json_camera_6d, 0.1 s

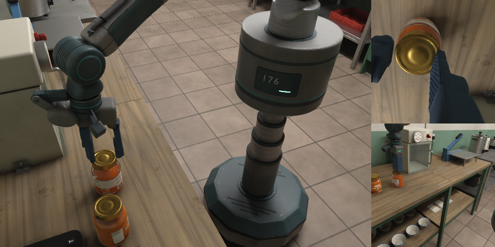R -217 74 759, -6 78 62, -97 10 -22, 48. Camera 659, 0 -78 -63
{"arm": {"position": [-0.217, 0.074, 0.759], "rotation": [0.230, 0.617, -0.753, -0.971, 0.096, -0.218], "gripper": 0.048}}

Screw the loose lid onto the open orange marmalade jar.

{"arm": {"position": [-0.217, 0.073, 0.759], "rotation": [0.227, 0.617, -0.754, -0.972, 0.094, -0.216], "gripper": 0.039}}
